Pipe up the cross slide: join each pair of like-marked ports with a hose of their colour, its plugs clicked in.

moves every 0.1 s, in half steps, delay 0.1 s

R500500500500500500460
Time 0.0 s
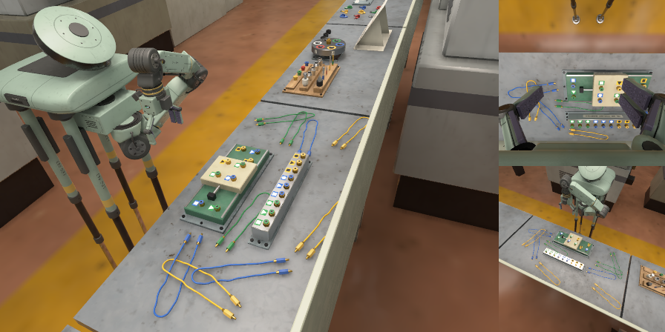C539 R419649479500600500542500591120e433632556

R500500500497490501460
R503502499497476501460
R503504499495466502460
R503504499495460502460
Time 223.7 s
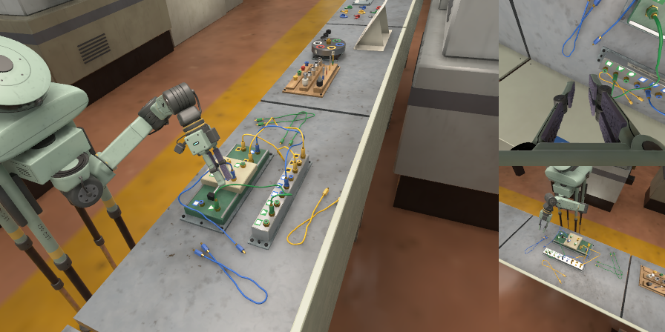C539 R468658427538583460519535592024e401652517

R506564471520526483500
R502566479520526483500e507514499
R502568483520526483500
R501568485523526482500
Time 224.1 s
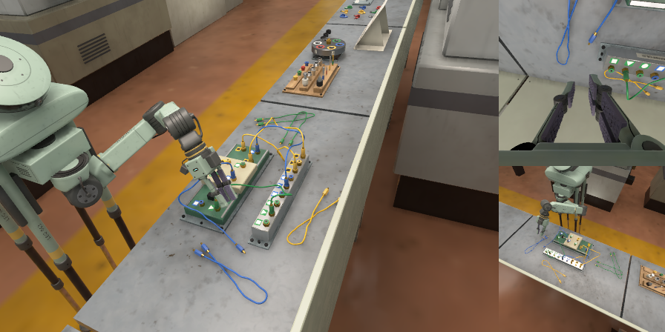C539 R469672420542584465541517590024e405655515

R500568487522526484500
R500568491522524484500
R500570491523526485500
R499572493523526485500
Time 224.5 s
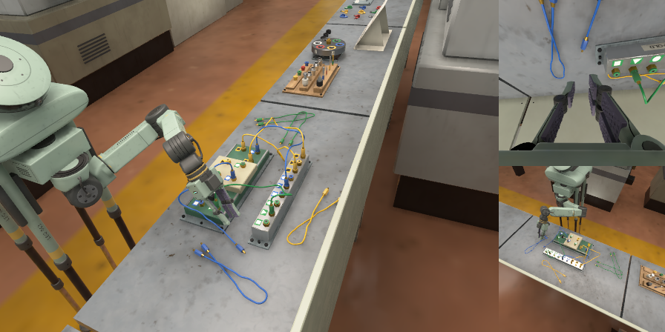C539 R469689417547583471560494580024e407659515

R501568494523524487500
R501568498523524487500
R503558499516518490500
R502548501509510496500
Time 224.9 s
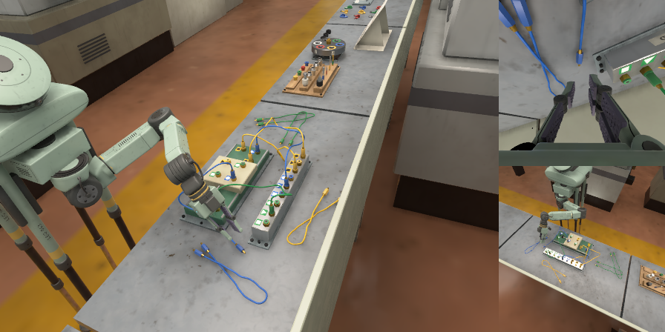C539 R469703415550583476572475565024e408662514

R502528501
hold
R499500502500500500500
hold
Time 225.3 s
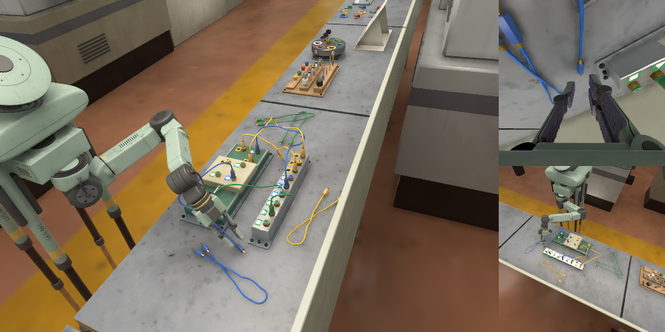C539 R470708416551583477573473562024e408664514

R500504500502500501500
R505524503504500502500
R510542507505498503500
R510544507
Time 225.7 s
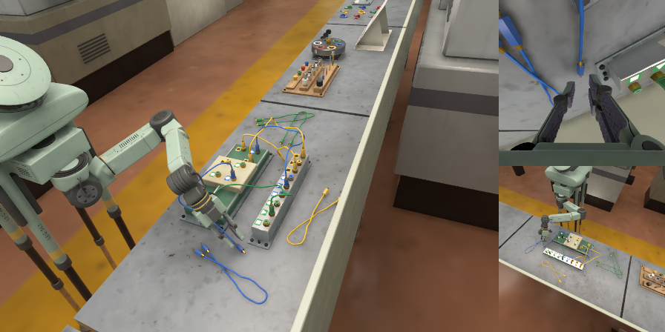C539 R471712416550584478573472562024e409665514

R504532505
R501520503
R502512501
hold
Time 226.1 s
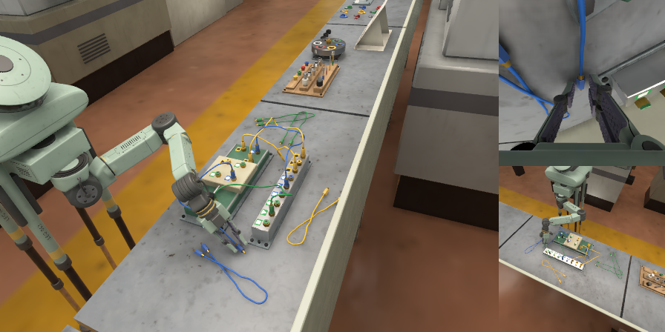C539 R472718417550584480573472562024e409667514

R500502500
R500500500500500500476
hold
hold
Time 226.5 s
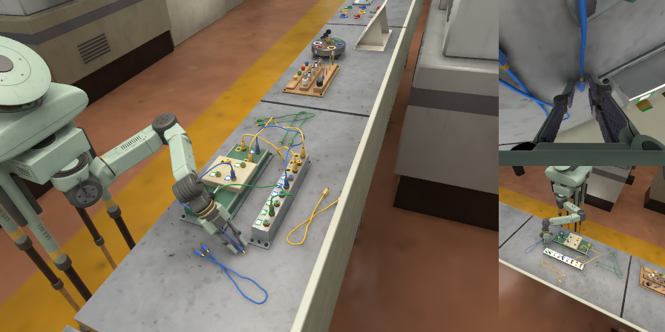C539 R472718417550584480573472562021e409667514

hold
hold
hold
hold
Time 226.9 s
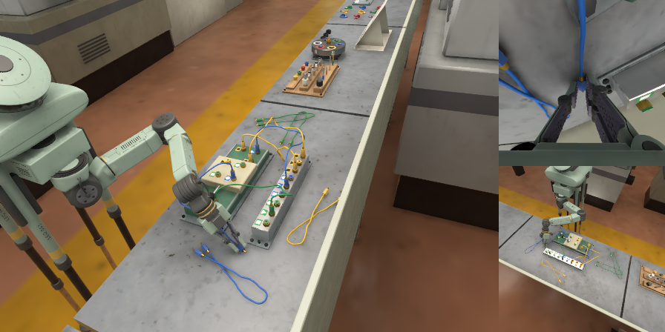C539 R472718417550584480573472562013e409667514

hold
hold
hold
hold
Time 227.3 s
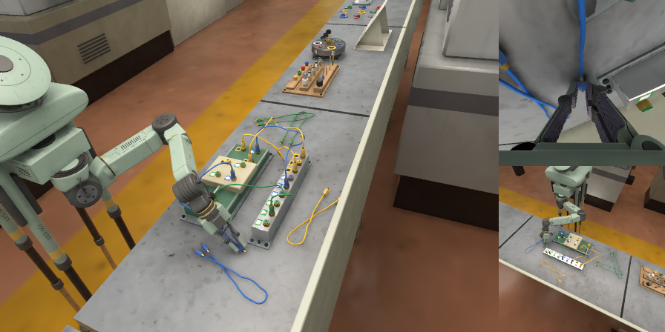C539 R472718417550584480573472562013e409667514

hold
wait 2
R500476500497498501500
R502452501495494502500
R501438503487486504500
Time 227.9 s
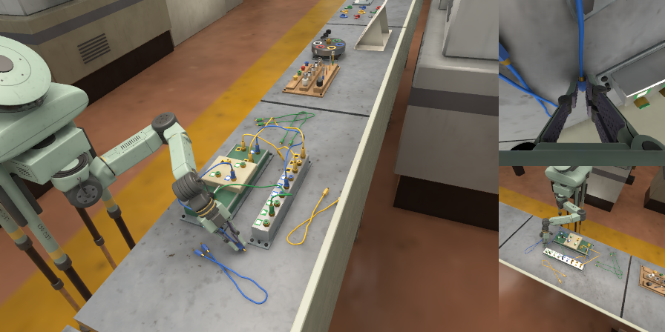C539 R472715417550584479573473563013e409666514

R503436504478476507500e492494507
R504436505476472508500
R504436505476472508500
R502436505476472508500
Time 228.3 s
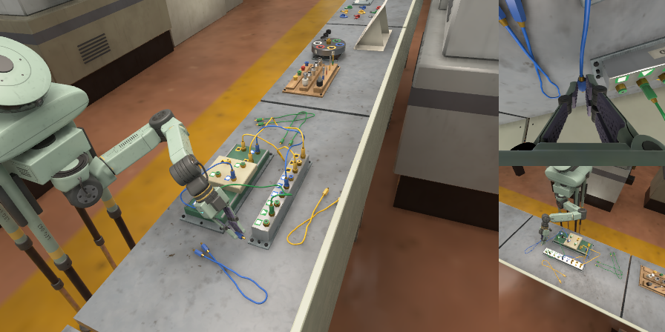C539 R472702418550583475561487578013e408664515

R503436506473472509500
R503436506473472509500
R505438507474472511500
R505438507474472511500
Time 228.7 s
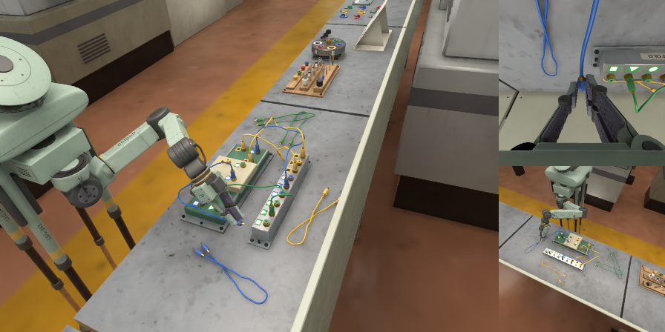C539 R473686419550581469541509591013e405661517

R506438510475472509500
R506436510475472509500
R506438510474474511500
R507440513474474511500
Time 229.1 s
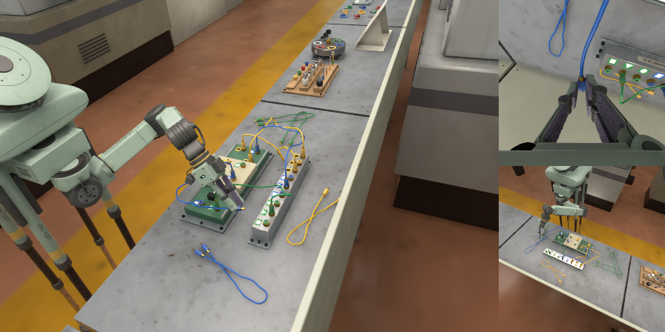C539 R474674421550579465524527593013e404659517

R510440516475472514500
R512442520475474514500
R518444523475474514500
R523450530476474512500
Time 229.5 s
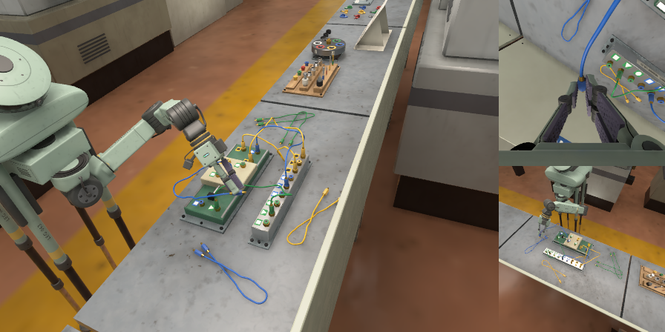C539 R477660426550576459499548588013e402655517

R526456536473474513500
R531470545473474513500
R537482551475474514500
R538490553474474516500
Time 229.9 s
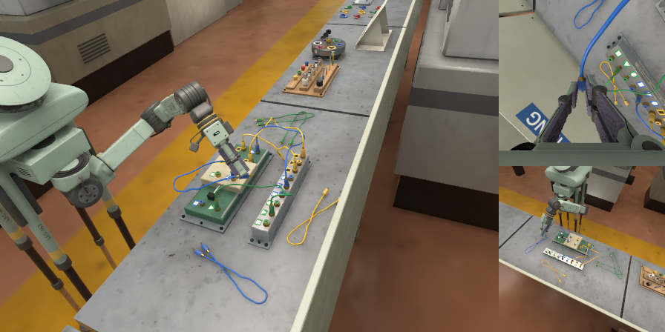C539 R482654433550574455480561577013e401656519

R537494551474476516500
R538494553474476516500
R539494554476476517500
R538494553476476517500
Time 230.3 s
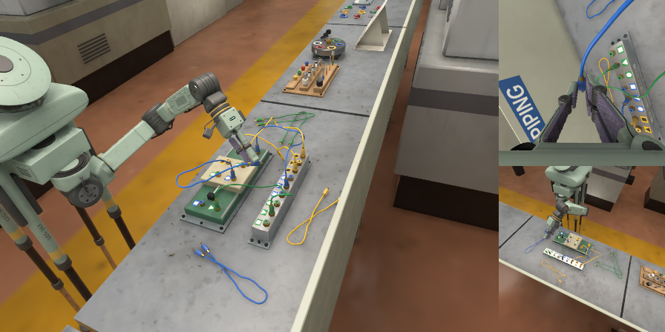C539 R491652446550570449457571556013e401660521

R536494552476476517500
R538496553473476517500
R539498552473476517500
R539500552475476518500
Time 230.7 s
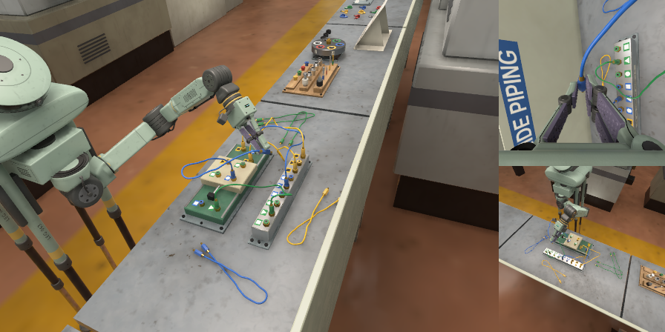C539 R498651456550567445442573536013e401661521

R536502552475478518500
R536504552475478518500
R539504552475478518500
R537508551476478521500
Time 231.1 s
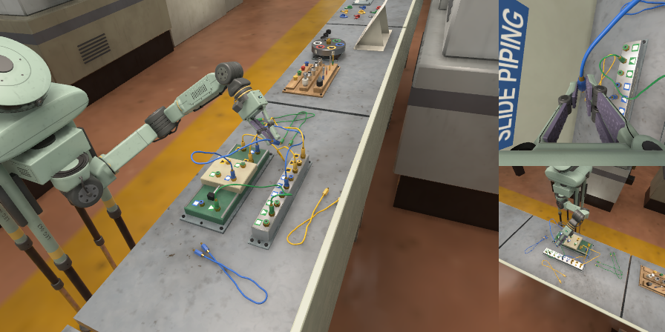C539 R506651467550563441427568511013e403663520

R535516550476478521500
R533528544475478518500
R530540538475480518500
R522550532476480521500
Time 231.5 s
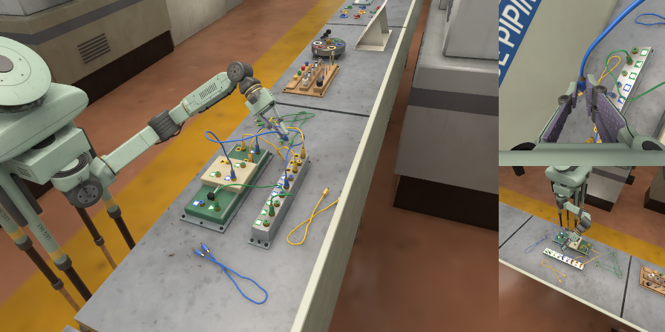C539 R514656477550559437418556487013e406665518

R515556523475480523500
R511562517475480523500
R509564514475482523500
R504564509475482523500
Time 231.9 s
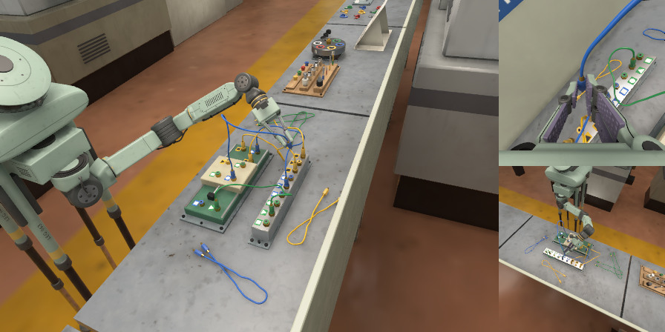C539 R517668482550555433414537466013e406673520

R503564506475482523500
R502564505475482523500
R501564503475484523500
R500560500482488518500
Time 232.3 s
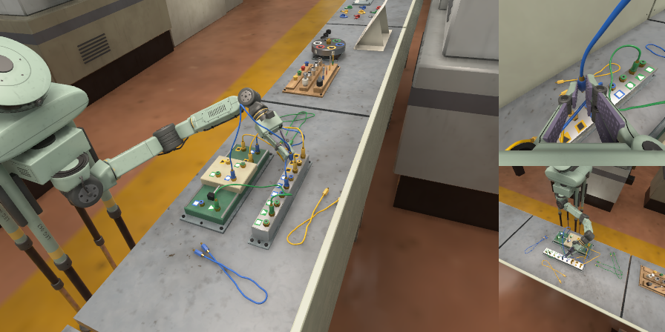C539 R518682484550551430415514450013e404683523

R500550500490494511500
R500528500495498504500
hold
hold
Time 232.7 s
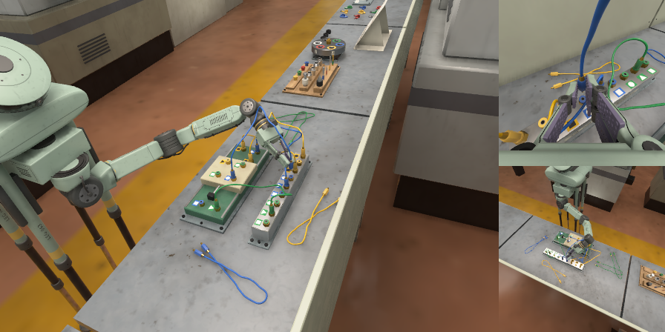C539 R518690484549549428416504445013e403690524

hold
hold
hold
hold
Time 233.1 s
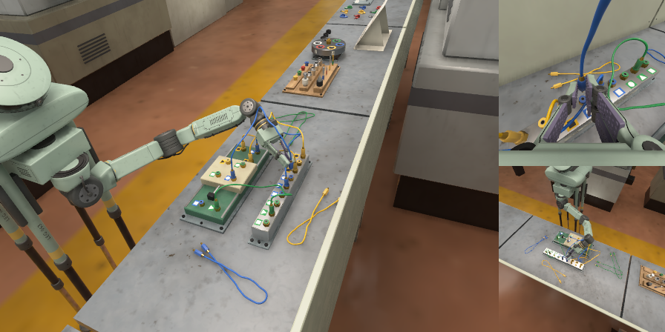C539 R518690484549549428416504445013e403690524

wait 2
R500478500
R500456500
R500444500
R499444502
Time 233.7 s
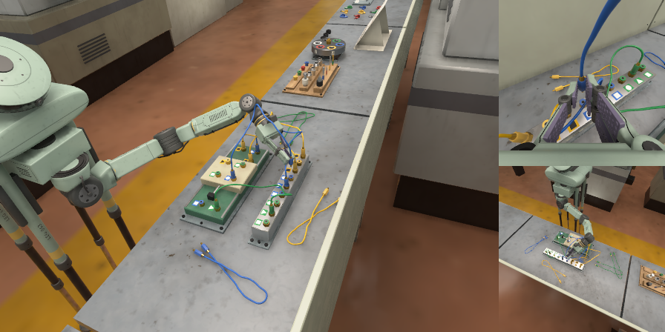C539 R518684484549549428416504445013e403687523

R495440502
R487438502
R465464502
R449502503
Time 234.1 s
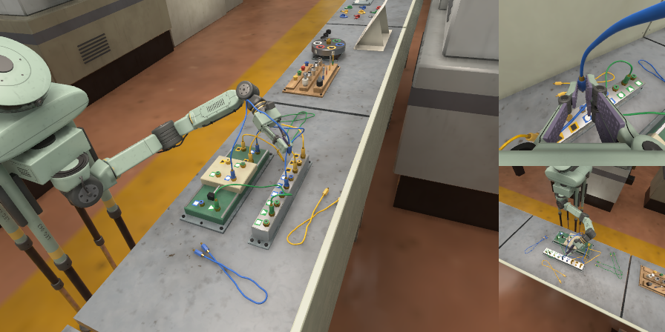C539 R516672484549549428416505445013e404679522

R460550504499500502500
R481584501
R496594498
R504582500500500500500
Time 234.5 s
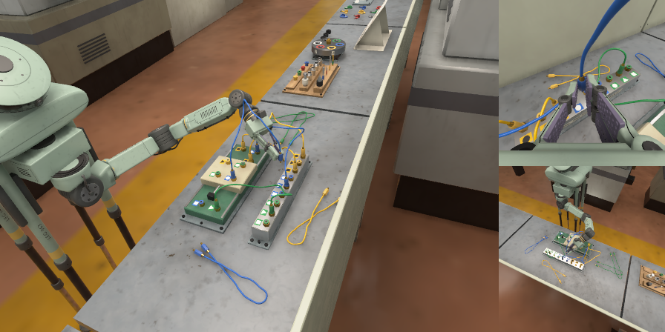C539 R509684485549550429417504445013e396687529

R504558500
R502546501
R505528498
R514516498
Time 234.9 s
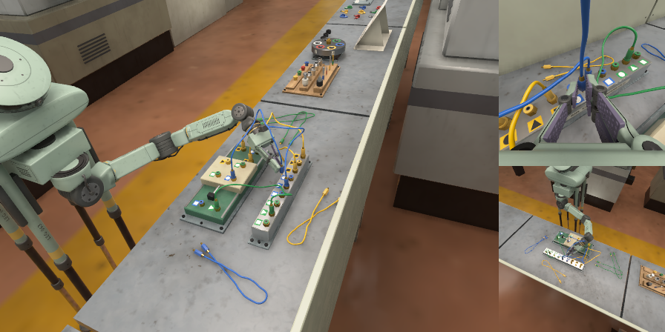C539 R510696484549550429417504445013e395696530

R530506500
R538502500
R532500499
R522500498
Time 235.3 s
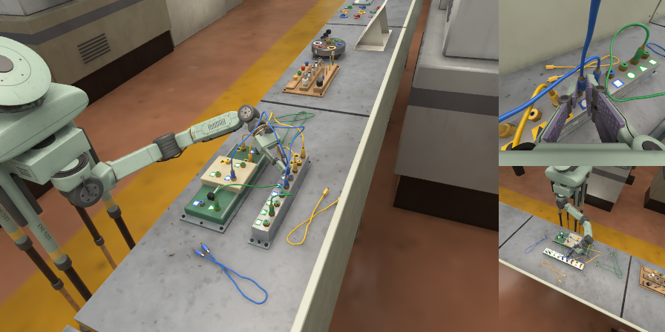C539 R517697484549550428416504446013e401694525

R512500499
R504502500
R500510500
R500518500
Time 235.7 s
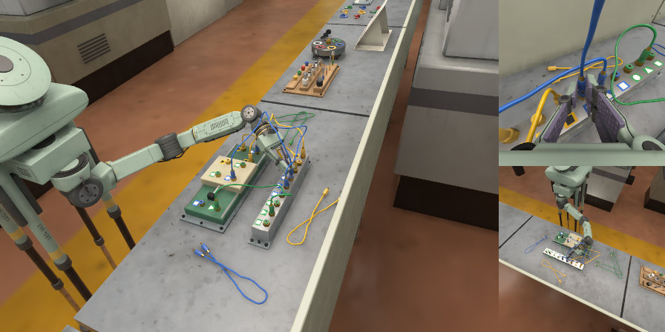C539 R518697484549550429417504445013e402694524

R500524500502500501500
R501528498504500505500
R502532496506500505500
R504534497506500505500
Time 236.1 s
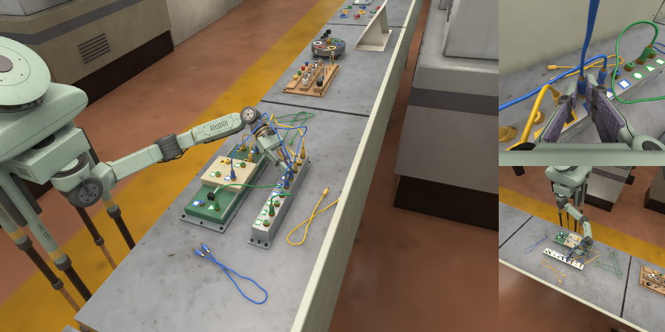C539 R518699484550549429417505445013e401695524

R505538496
R505542496507500508500
R505542496
R505542496
